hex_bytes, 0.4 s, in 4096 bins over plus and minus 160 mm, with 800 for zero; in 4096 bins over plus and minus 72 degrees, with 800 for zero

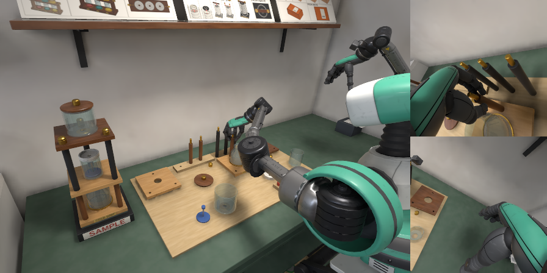R 572 246 974, 1 100 0, -37 0 93, 96, tips 15 -12 123, 21 106 124, 4 106 125, -13 107 122, -28 104 102. L 148 524 991, -9 100 0, 94 8 -32, 15, tips 15 -32 124, 24 -61 125, 6 -62 125, -10 -42 56, -22 -42 51. Base. Camera 660, 1 46 89, 100 -2 0

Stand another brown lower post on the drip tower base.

800800800800800800000800800800800800800800800800800800800800800800800800800800800800BA08008317FE8027B68018007C080380381F8537F8807832800800800
